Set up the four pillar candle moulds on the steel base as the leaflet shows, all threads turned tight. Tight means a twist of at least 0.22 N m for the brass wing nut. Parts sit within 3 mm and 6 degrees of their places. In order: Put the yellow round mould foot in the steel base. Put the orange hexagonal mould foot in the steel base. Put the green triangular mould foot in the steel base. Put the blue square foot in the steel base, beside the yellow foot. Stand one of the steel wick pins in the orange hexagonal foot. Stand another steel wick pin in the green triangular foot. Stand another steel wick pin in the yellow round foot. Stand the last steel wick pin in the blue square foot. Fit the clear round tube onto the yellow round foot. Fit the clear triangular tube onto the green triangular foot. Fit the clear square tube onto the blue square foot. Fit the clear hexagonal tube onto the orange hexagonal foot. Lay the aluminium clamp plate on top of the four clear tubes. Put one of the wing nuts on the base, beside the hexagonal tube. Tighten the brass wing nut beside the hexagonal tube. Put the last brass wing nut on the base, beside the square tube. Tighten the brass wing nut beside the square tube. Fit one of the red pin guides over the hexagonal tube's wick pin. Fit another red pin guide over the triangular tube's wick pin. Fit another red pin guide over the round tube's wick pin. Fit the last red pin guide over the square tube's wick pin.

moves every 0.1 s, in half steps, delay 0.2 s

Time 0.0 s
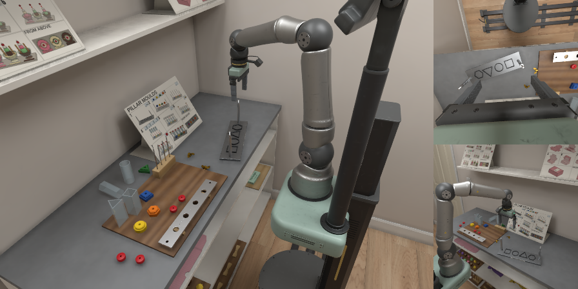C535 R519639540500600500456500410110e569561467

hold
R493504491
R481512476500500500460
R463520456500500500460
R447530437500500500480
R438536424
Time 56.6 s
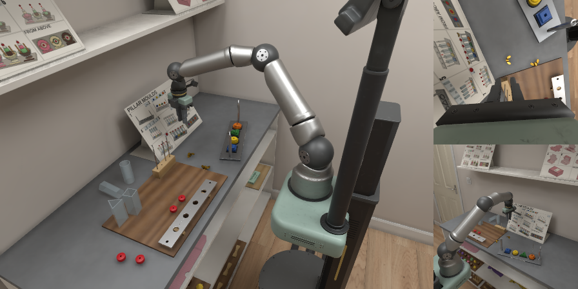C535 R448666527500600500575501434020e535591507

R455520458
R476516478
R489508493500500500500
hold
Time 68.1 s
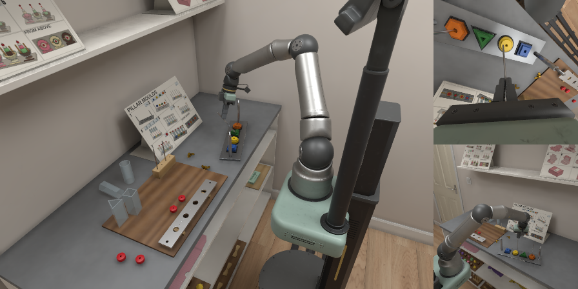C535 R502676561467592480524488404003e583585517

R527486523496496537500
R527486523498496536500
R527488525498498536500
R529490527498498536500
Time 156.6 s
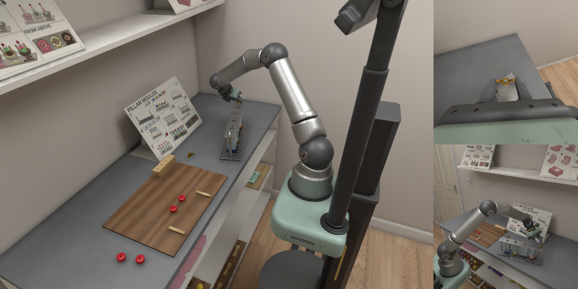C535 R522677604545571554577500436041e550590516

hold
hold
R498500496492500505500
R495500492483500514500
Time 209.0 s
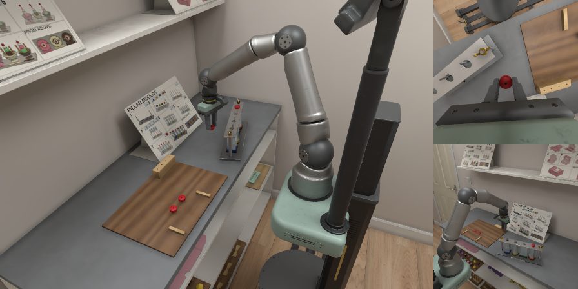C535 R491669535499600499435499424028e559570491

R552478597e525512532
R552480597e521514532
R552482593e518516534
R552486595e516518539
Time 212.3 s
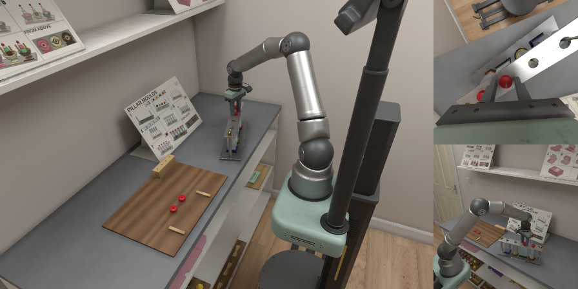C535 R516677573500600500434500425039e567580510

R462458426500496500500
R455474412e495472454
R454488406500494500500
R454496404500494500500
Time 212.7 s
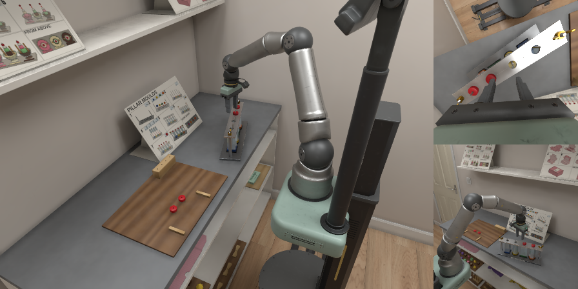C535 R507668556500600501436500423045e566573499

R452502402498494500500
R450506405498494500500
R452506404500494500500
R452508404500494500500
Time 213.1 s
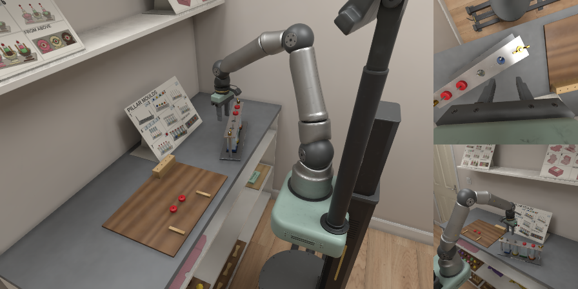C535 R496669535500600500440500420045e563569490

R452508404498494500500
R452508404498494500500
R452508402500492500500e480500486
R452508404500492500500
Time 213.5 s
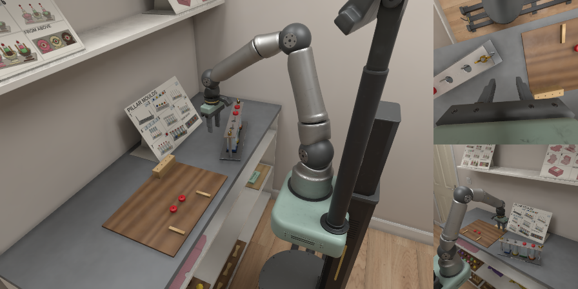C535 R487670517500600500443500418045e559567484

R452508404500494500500
R452510404500494500500
R452512404498494500500
R452512404498494500500
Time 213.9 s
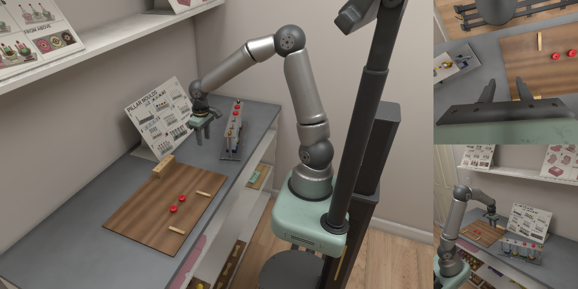C535 R476672496500600501448501415045e553568481

R452518404500494500500
R452526406500494502500
R455536412498494502500e443524498
R457546416500494500500e438532500
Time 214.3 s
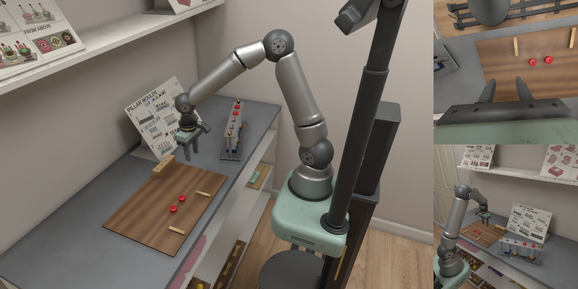C535 R465677475500600500452501413045e542571479

R462564428500494500500e433536497
R472580441
R482578462500496502500
R490562481
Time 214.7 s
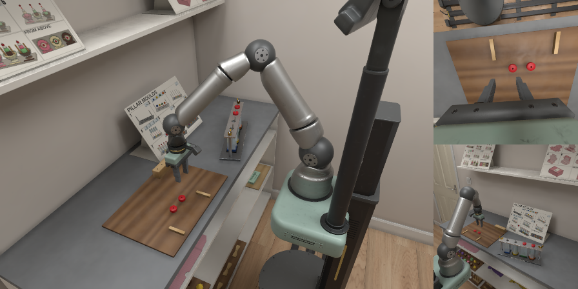C535 R456693458500600500455501411045e528579478

R497538494
R500516500
hold
hold
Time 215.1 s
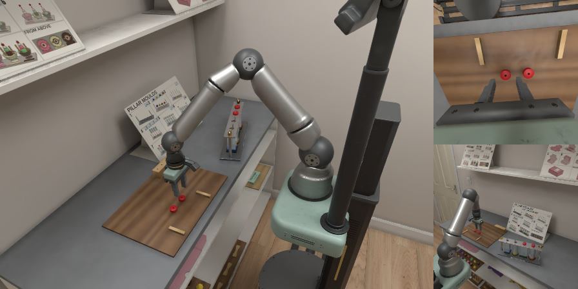C535 R456700456500600501456500410045e522583478

hold
hold
R500522500498500498500
R500546502
R500550502
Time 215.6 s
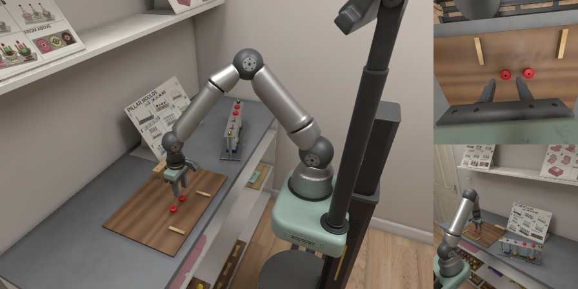C535 R456701457500600500456500410045e521584478

R500540500
R500522500
R500508500
hold
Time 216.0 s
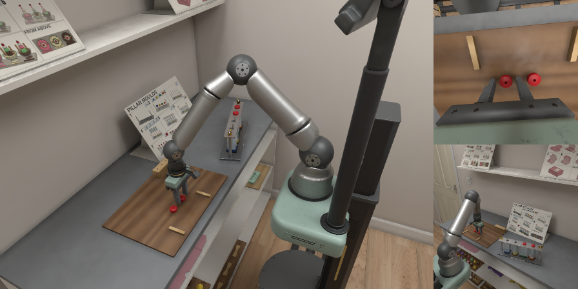C535 R455710457501600499456500410045e516588479

hold
R500500500500500500460
R500500500500500500460
R500500500500500500472
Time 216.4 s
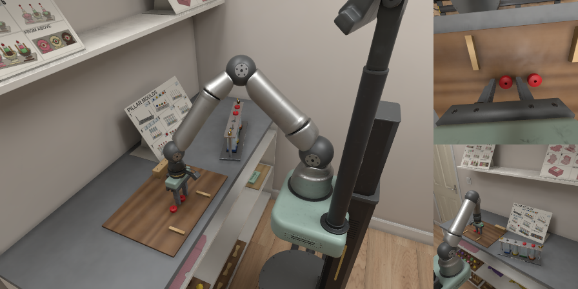C535 R456710457500600500456500410028e516588479

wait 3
R502482504
R507464513
R520452538e544472522
R533448563e560466532
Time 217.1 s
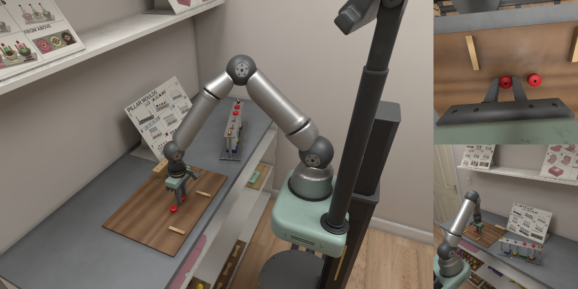C535 R456706458500600500456500410028e519586479

R543448580
R545452584
R545458586
R545460588
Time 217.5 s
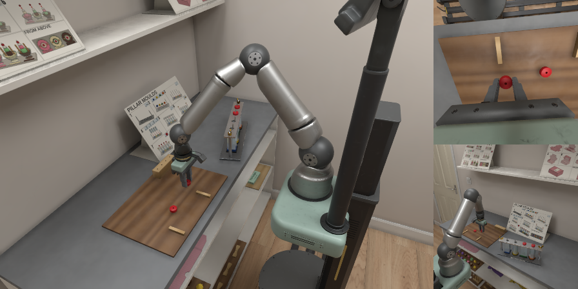C535 R465695474500600500456500410028e533578485

R545462588
R545462588
R548462590e556482514
R548464590
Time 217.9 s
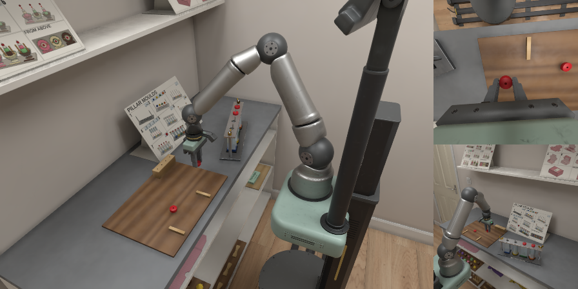C535 R475686493500600499456499410028e547572487

R545464588
R545464588
R545462588
R546464590
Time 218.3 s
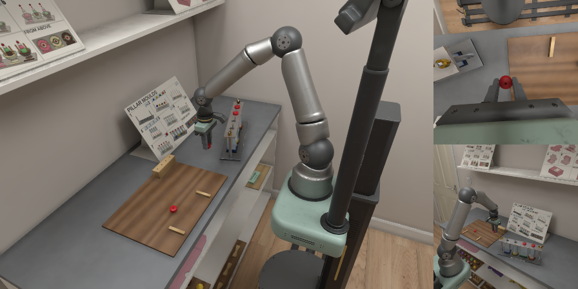C535 R484679510500600499456499410028e557569489

R546464590
R548466590e532502515
R547466588e530504519
R548468590
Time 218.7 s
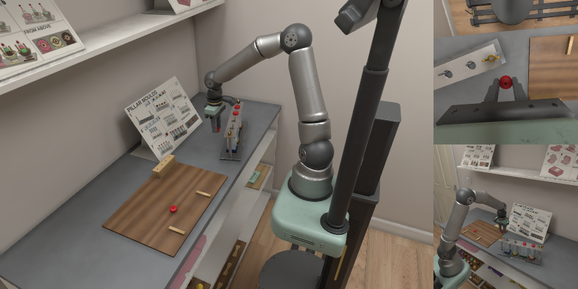C535 R495671530500600499456500410028e565569491

R546472590
R545478586
R535492567
R523504544
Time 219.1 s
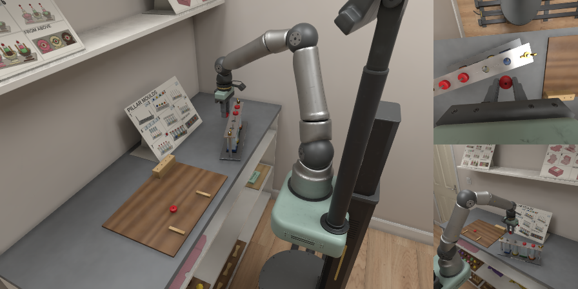C535 R506664549500600499456499410028e569571496

R510506521
hold
hold
hold
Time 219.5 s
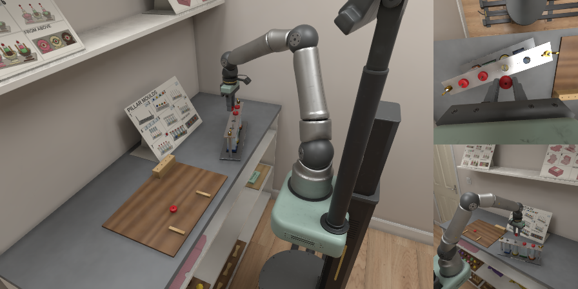C535 R510664557500600499456500410028e570572499

hold
R513506493
R527514487
R525526487
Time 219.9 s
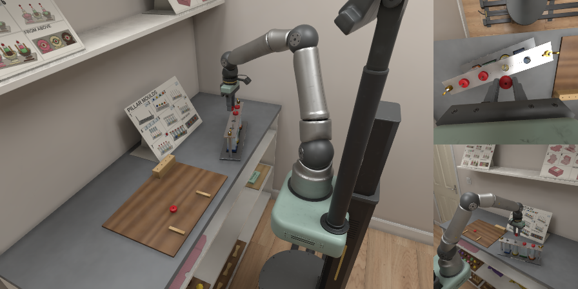C535 R511665557501600499456500410028e570572498

R513538493
R504540498
R498534500
R492530503
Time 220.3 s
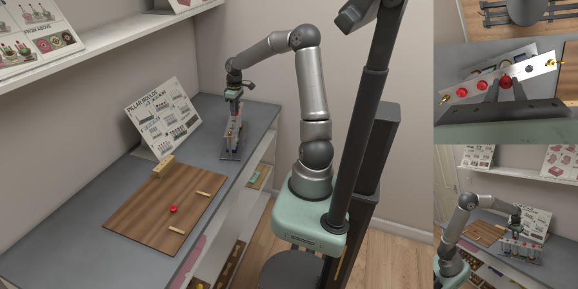C535 R515673555500600499456500410028e571572498

R490528505
R492526503e500512518
R496522502502500502500
R500514500
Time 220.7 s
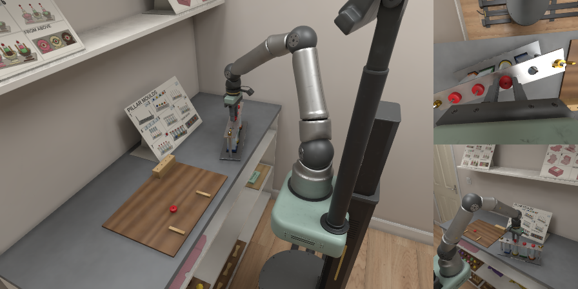C535 R513679556500600500456500410028e570574502

hold
hold
R500500500498500500511
hold
hold
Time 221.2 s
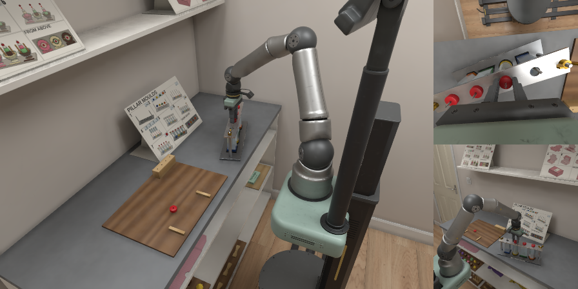C535 R513680556500600500456500410028e570575503

hold
R500496500
R500480500
R497458494500500500506
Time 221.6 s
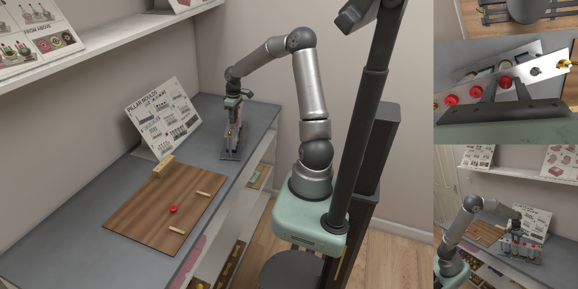C535 R513680556500600500456500410039e570575503

R485442471
R470436445500502500500
R458458422500504500500
R450484409500506498500
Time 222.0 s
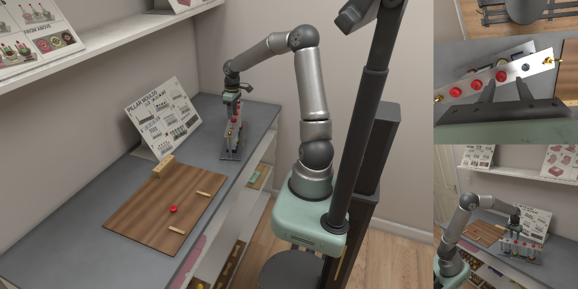C535 R508667547499600500455500411045e570570495

R446504405500508498500
R446514405500508500500
R448522405500506500500e480496484
R448526405500506500500
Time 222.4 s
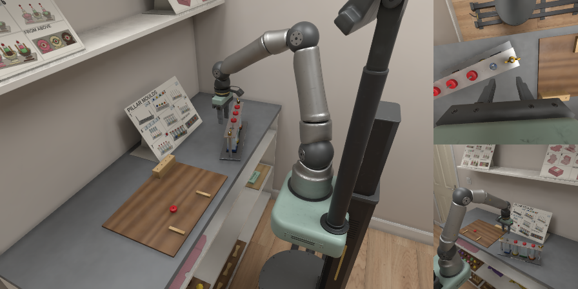C535 R496668527500600500450500413045e565567486

R448528407498506500500
R448528407498506502500
R450530407500506500500
R448530405500506500500
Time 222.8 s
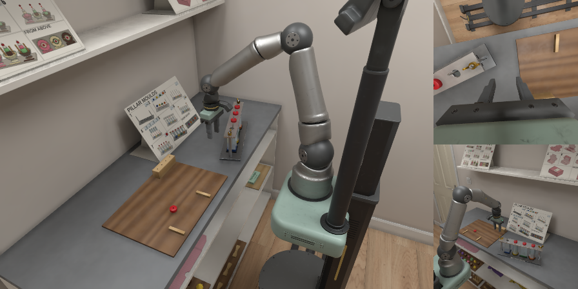C535 R485675506500600500446500416045e559567484

R446528407500506500500
R448528407500508502500e452516499
R448528407498508502500
R450528407498506500500
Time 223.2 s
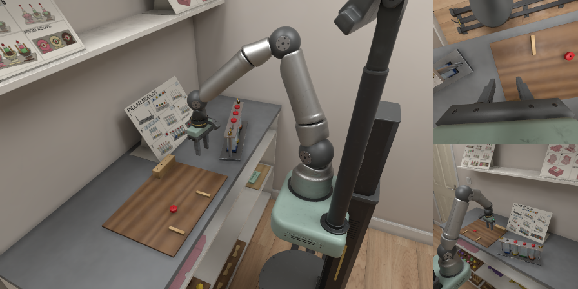C535 R474680488500600501442501418045e548570483

R448530407500506500500
R448530407500506500500
R448532407500506502500
R450534409500506502500
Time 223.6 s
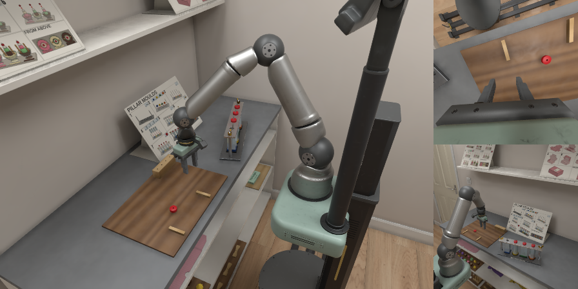C535 R461688465501600500438500422045e535575480

R450536409500506500500e433538473
R453540414
R465538437498502502500
R480532460
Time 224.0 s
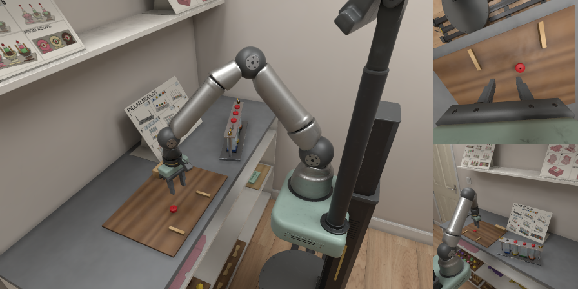C535 R451696446501600500435501424045e520583474

R490518483
R495506494500500500500
hold
hold
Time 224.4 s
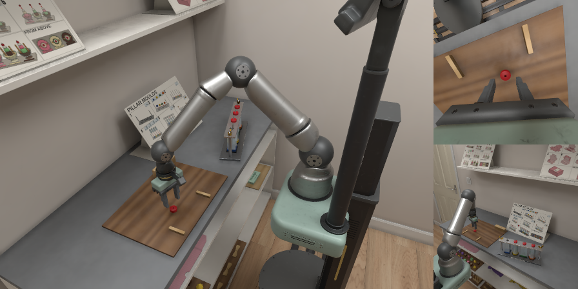C535 R449699443500600500435500424045e515587471

hold
R502522502
R502546502
R500550502
R500540500
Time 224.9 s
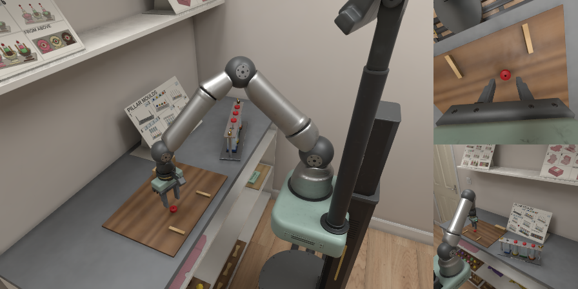C535 R449703443500600500435500424045e513589471

R500524500
hold
hold
R500498500500500500460
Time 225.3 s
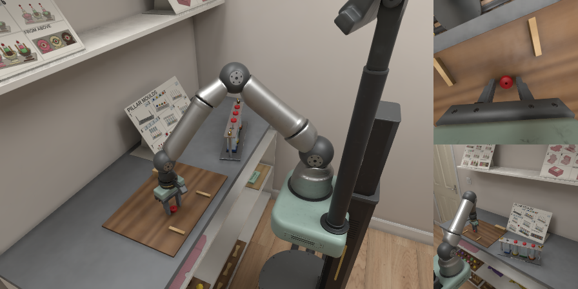C535 R449710443500600500435500424045e511591471

R500500500500500500460
R500500500500500500466
hold
hold
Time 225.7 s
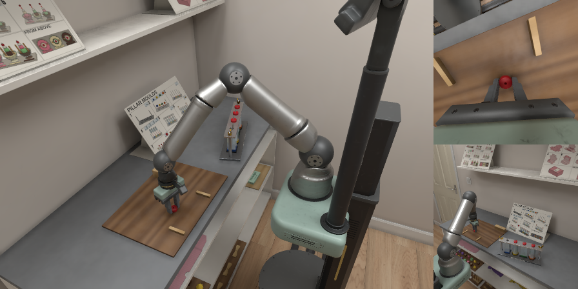C535 R449710443500600500435500424028e511591471

hold
R502482504
R507464513
R522452538e541466526
R537448563e558458536
R546448578e566456535
